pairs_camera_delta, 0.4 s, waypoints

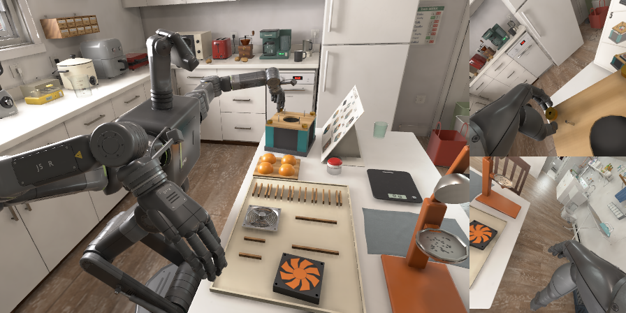R -74 166 511, 5 88 47, 85 21 -49, 96, tips 15 -12 123, 21 106 124, 4 106 125, -13 107 122, -28 104 102. L 246 -261 1580, 6 88 48, -36 46 -81, 32, tips 15 -24 125, 24 -71 126, 7 -71 125, -10 -41 64, -21 -40 57. Base. Camera 1452, -6 -88 -47

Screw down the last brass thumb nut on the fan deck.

R: position x=+0 y=+0 z=+0 rotation rx=+0.1 ry=-0.6 rz=-0.4 | L: position x=+4 y=-19 z=+28 rotation rx=-0.1 ry=-0.5 rz=-0.2 grip=+1 thumb thumb_x=+0 thumb_y=+0 thumb_z=+0 index index_x=+0 index_y=+0 index_z=+0 middle middle_x=+0 middle_y=+0 middle_z=+0 ring ring_x=+0 ring_y=+0 ring_z=+1 little little_x=+0 little_y=+0 little_z=+1 | base forward=+0 left=+0 turn_left=+0.0
